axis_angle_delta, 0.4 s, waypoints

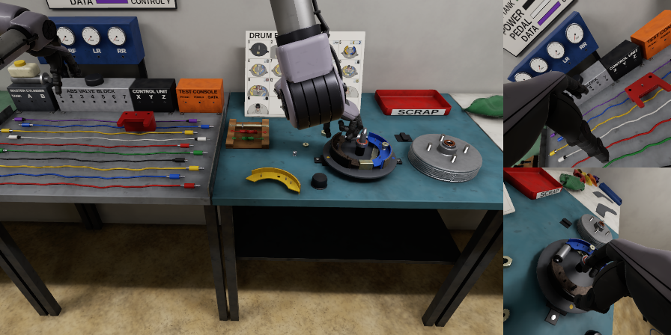R 230 -464 103, 0 -1 -100, -2 -100 1, 42, tips 15 18 124, 23 75 126, 5 75 125, -11 40 66, -27 38 59. L 335 328 220, 0 0 -100, -100 0 0, 96, tips 15 12 123, 26 -105 124, 5 -106 125, -16 -106 122, -40 -102 103. Base. Camera -588 -223 635, 78 1 -63, 1 -100 -1

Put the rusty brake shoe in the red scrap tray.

right position: 0.0 0.0 -0.6; rotation: -0.08 0.24 0.97 0.9; gripper: 3.9; thumb: 0.0 0.0 0.0; index: 0.0 0.0 0.0; middle: 0.0 0.1 0.0; ring: 0.0 0.0 0.0; little: 0.0 0.0 0.0
left position: 0.0 0.0 0.0
base: 0.0 0.0 0.0
